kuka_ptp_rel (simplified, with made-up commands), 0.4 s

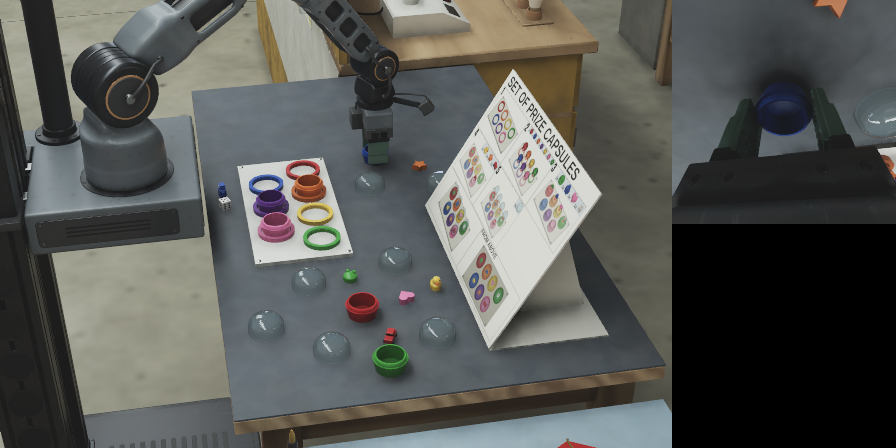R joints -23 55 88 0 37 23, 529 199 17, 1 0 -100, -1 -100 0, 52. Torso joints 583. Base. Camera 171 -1670 1084, 12 83 -55, 99 -16 -2

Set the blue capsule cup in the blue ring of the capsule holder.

PTP_REL {A1 -0.08, A2 -5.27, A3 3.19, A4 -0.01, A5 2.09, A6 1.58}
GRIP(49.6)
